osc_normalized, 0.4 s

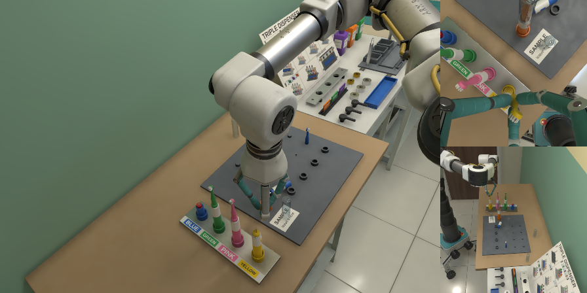R 258 -372 1035, 3 -11 -99, -86 50 -8, 6, tips 0 -9 198, 9 5 199, -8 5 198. Base. Camera 283 50 1610, 8 -74 -67, -99 0 -11

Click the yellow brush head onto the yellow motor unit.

[0.050, 0.058, -0.011, -0.009, -0.003, -0.063, 0.74, 0.000, 0.000, 0.000, 0.000, 0.000, 0.000, 0.000, 0.000, 0.000, 0.000, 0.000, 0.000]
